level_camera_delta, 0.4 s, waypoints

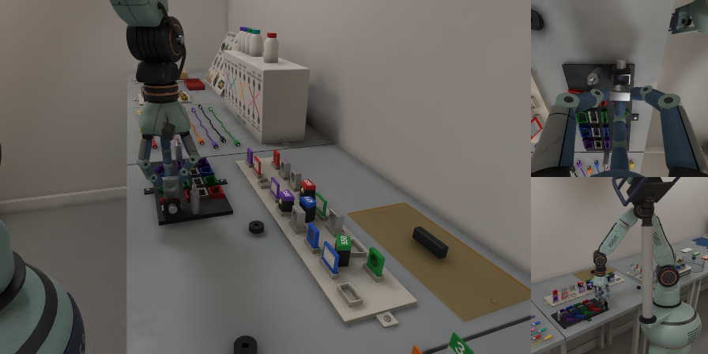R -180 305 630, 1 100 -4, -98 2 19, 19, tips 0 -24 146, 20 13 146, -4 3 145. Base. Camera 393, 1 43 90, 100 -3 0

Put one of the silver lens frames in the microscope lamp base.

R498519497498497499485t500506498i493495497m504498498
